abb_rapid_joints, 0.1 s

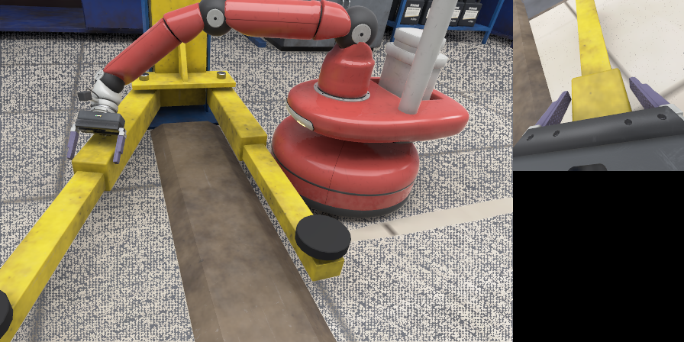R joints 16 83 3 47 57 61 60, 761 -9 158, 26 72 -64, 94 -34 -1, 107. Torso joints 53. Camera 671 885 686, -32 -77 -55, -94 32 9
MoveAbsJ [15.8,83.4,2.7,46.9,56.9,61.2,60.1], vmax, fine, tool0;
g_MoveTo 107.4;
Set_torso [53.4];

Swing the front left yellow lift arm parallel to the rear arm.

MoveAbsJ [15.8,83.2,2.6,47.2,56.9,60.7,59.8], vmax, fine, tool0;
g_MoveTo 67.4;
